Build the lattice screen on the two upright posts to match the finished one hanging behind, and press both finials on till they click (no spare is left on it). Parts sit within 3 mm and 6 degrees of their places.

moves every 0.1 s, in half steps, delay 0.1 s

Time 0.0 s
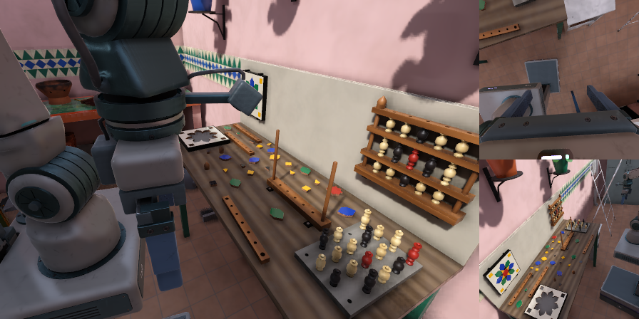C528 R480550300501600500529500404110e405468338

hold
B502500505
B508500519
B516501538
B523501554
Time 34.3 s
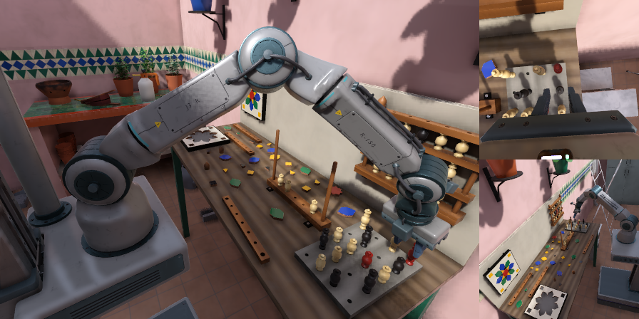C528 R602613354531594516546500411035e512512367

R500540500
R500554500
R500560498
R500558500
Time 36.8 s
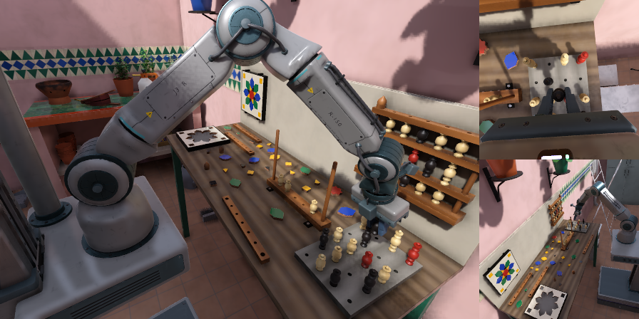C528 R584610370531594516546500411021e499498376

R418516571
R419514574
R423514576500498500500
R429516581
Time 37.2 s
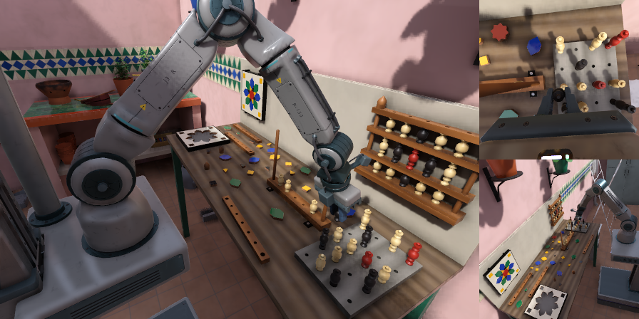C528 R568613383531594516546500411021e492493380

R436516586
R444514590
R449516593500500502500
R457518598
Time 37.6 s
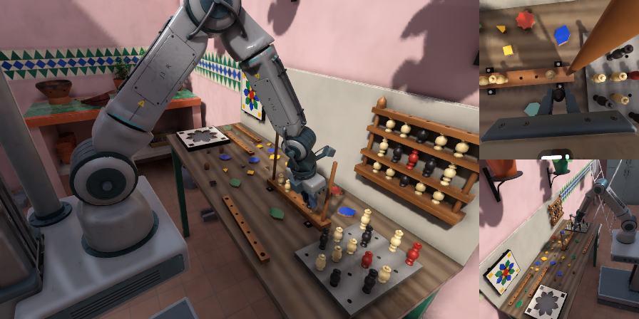C528 R554616402531594516547500412021e485490387

R467518597
R491518583
R513520566e491536563
R525518543e499534546
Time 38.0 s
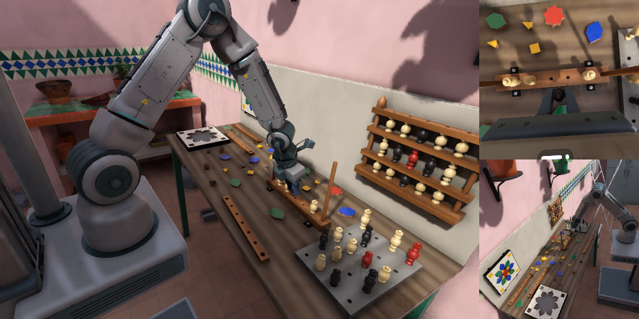C528 R547620422530594516547500412021e480494401

R523512525e505524525
R515508508500500498500e509512509
R506508501e508506501
R500506500e506502497
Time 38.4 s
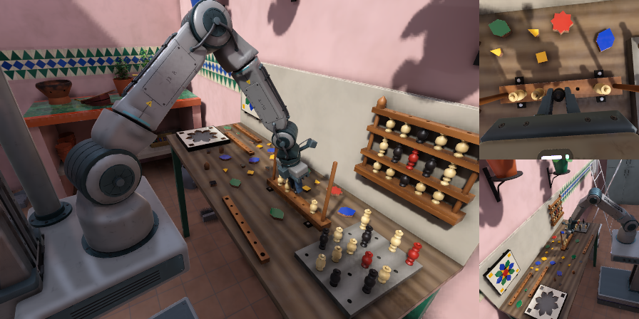C528 R552623428530594516547500412021e481499408

R500504500e504502498
Re502500500
hold
hold
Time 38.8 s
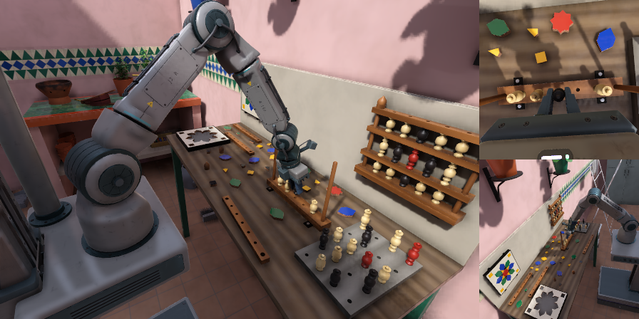C528 R552624428530594516547500412021e482500408

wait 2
R498510500
R496516500502500500500
R496518500
R500514498
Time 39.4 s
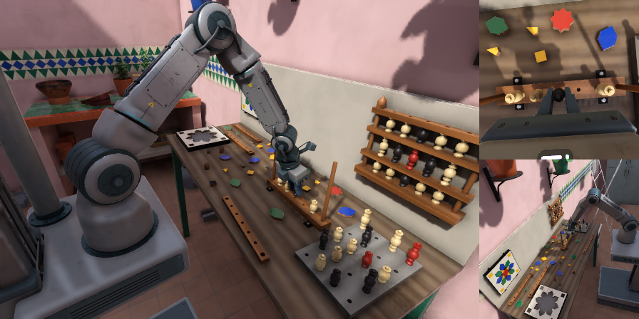C528 R551626429530594517547501412021e483500407

R500514500
R500512502
hold
hold
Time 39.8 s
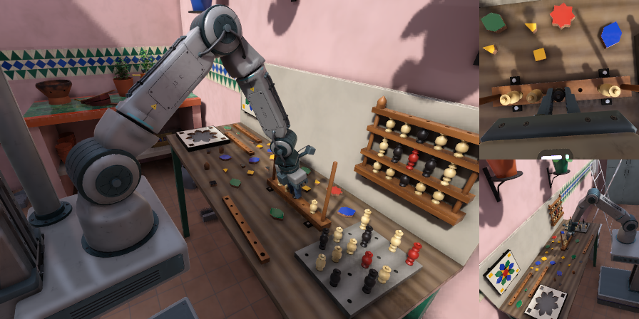C528 R551629428530594517547501412021e486502406

R500500500500500500510
R500500500500500500508
hold
hold
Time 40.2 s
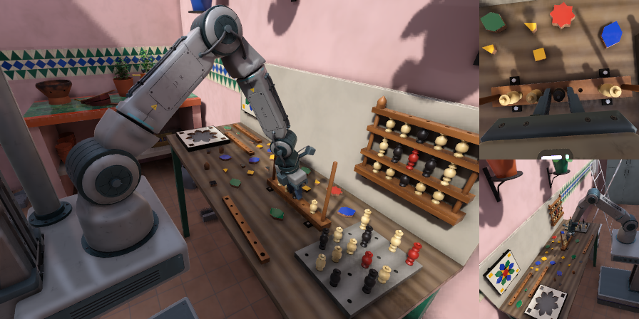C528 R551629429530594517547501412031e486502406

R498500498
R489494493
R475488485
R464476466
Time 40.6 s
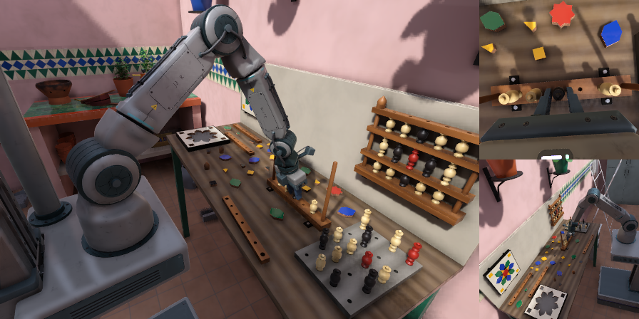C528 R550629428530594517547501412029e486501405

R460468443
R494470423
R534476411500500500503
R557482408
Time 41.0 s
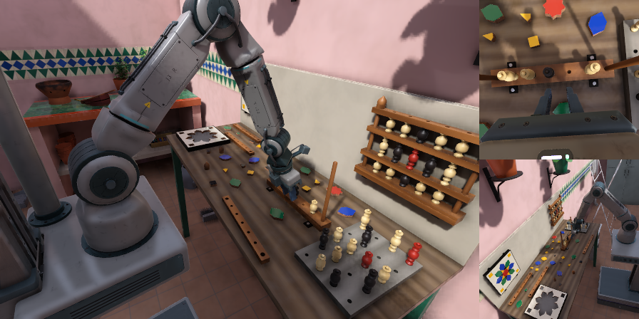C528 R545623417531594517547501412029e486493392

R561480406
R561480406e518502466
R561482406e519506470
R562482408e522510466
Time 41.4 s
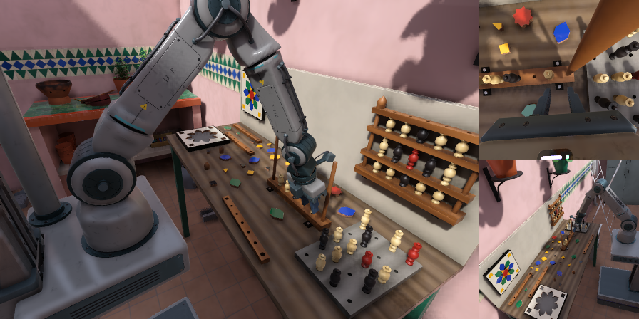C528 R557619396531594517547501412032e490492381

R563480406500502502503e524512464
R561480406e526514465
R560482408498500500500
R560482408
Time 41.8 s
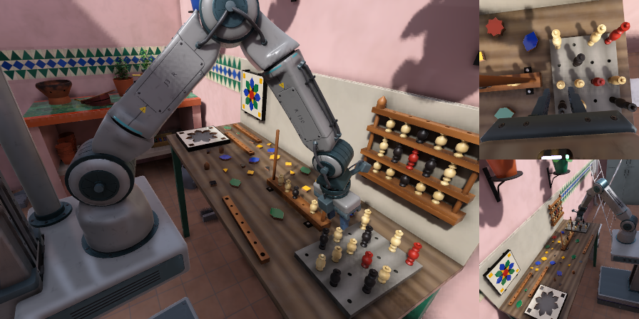C528 R571615376530594517546501411035e496494374

R560482408
R558490412
R553498421
R538506446
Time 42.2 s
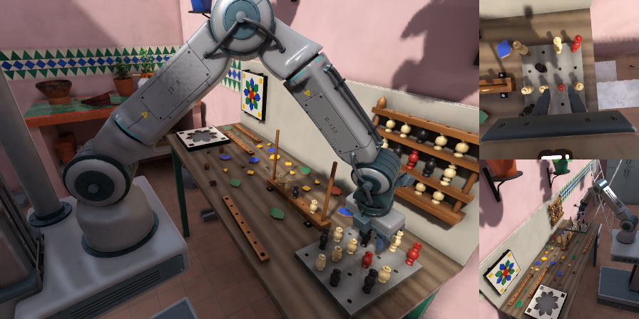C528 R584611356530594516547500412035e502499365

R522510468
R509506487
hold
hold
